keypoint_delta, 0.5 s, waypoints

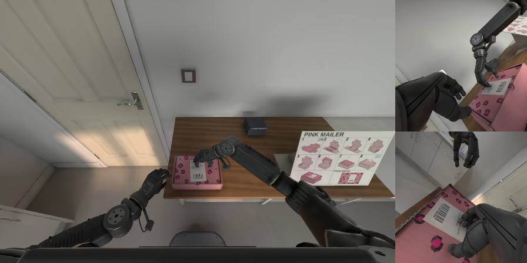R 29 618 310, -3 100 0, -100 -3 9, 45, tips 12 10 104, 18 68 105, 3 68 105, -11 69 102, -23 71 91. L -130 548 211, 31 79 54, -39 62 -68, 23, tips 13 -21 105, 18 -57 106, 3 -57 105, -10 -57 102, -23 -58 92. Base. Head 0 49. Camera 1569, 0 75 66, 100 0 0

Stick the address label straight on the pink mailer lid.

R492493495506500500497500501t500500500i500500500m500500500r500501500l500500500 L499501501499502497503497503t500500500i499500500m500499500r500500500l500500500 B500500500
